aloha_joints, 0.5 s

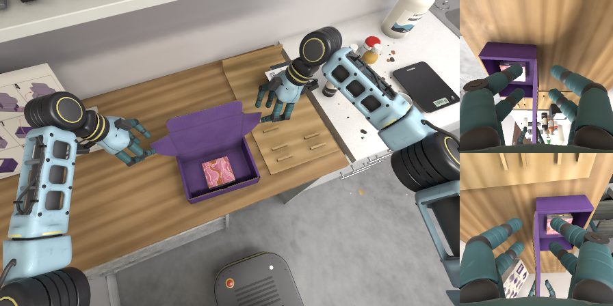R joints 81 24 -66 52 90 -90 -151, 622 -144 1094, 1 37 -93, -100 5 1, 35, tips 19 -25 131, 19 25 131, -19 25 131, -19 -26 131. L joints 81 31 -65 50 91 -92 -158, 622 212 1095, 2 -37 -93, 100 6 0, 34, tips 19 25 131, 19 -25 131, -19 -25 131, -19 25 131. Torso joints 797. Base. Camera 316 75 1638, 36 -13 -92, -31 -95 1
[1.405, 0.532, -1.126, 0.880, 1.589, -1.613, -2.761, 0.31, 0.019, 0.025, 0.131, 0.019, -0.025, 0.131, -0.019, -0.025, 0.131, -0.019, 0.025, 0.131, 1.409, 0.418, -1.144, 0.900, 1.568, -1.576, -2.641, 0.31, 0.019, -0.025, 0.131, 0.019, 0.025, 0.131, -0.019, 0.025, 0.131, -0.019, -0.026, 0.131, 0.797, 0.000, 0.000, 0.000]

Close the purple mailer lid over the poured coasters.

[1.336, 0.545, -1.128, 1.071, 1.515, -1.488, -2.350, 0.22, 0.019, 0.020, 0.131, 0.019, -0.021, 0.131, -0.019, -0.020, 0.131, -0.019, 0.021, 0.131, 1.351, 0.414, -1.160, 1.058, 1.481, -1.451, -2.234, 0.22, 0.019, -0.020, 0.131, 0.019, 0.020, 0.130, -0.019, 0.020, 0.131, -0.019, -0.020, 0.131, 0.798, 0.000, 0.000, 0.000]
